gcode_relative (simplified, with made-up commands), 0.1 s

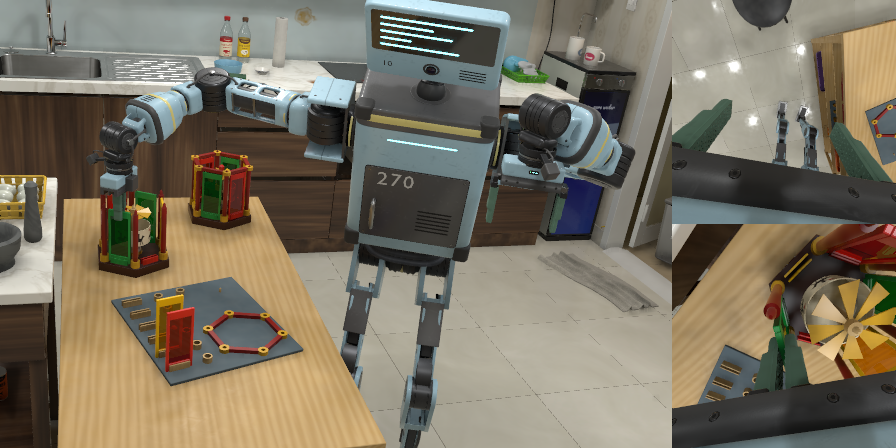R 215 -737 166, 0 1 -100, -100 7 0, 5. L 549 212 460, 0 0 -100, 0 -100 0, 110. Base. Camera 1977 6 1025, -91 -9 -41, -15 98 11

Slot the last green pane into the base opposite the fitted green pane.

T1 G91 G1 X0.0 Y0.0 Z-2.1 A0.0 B0.0 C0.0 S0.0
